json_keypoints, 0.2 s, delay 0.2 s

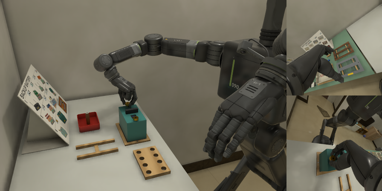R 399 -373 129, 0 0 -100, -80 60 0, 16, tips 15 30 124, 23 61 125, 6 61 125, -10 43 55, -22 42 51. L 418 282 340, 0 0 -100, -100 0 0, 96, tips 15 12 123, 21 -106 124, 4 -106 125, -13 -107 122, -28 -104 102. Base. Camera 751 561 627, -38 -82 -42, -91 42 0
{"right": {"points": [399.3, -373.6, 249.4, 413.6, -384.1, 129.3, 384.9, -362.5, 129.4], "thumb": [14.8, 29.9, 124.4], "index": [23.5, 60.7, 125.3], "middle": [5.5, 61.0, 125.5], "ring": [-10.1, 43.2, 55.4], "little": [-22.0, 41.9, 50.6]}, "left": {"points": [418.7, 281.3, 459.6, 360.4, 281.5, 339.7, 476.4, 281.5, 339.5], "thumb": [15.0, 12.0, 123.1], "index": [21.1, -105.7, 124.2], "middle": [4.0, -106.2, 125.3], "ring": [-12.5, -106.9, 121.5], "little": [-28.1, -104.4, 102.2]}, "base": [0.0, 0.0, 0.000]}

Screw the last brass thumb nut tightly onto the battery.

{"right": {"points": [398.9, -373.5, 245.3, 407.3, -379.5, 125.3, 390.6, -366.9, 125.3], "thumb": [15.6, 46.8, 119.5], "index": [22.0, 53.1, 123.4], "middle": [6.3, 53.7, 122.4], "ring": [-10.2, 43.5, 55.2], "little": [-21.6, 41.8, 50.6]}, "left": {"points": [418.6, 281.1, 459.6, 360.5, 281.4, 339.7, 476.5, 281.4, 339.6]}, "base": [0.0, 0.1, 0.000]}
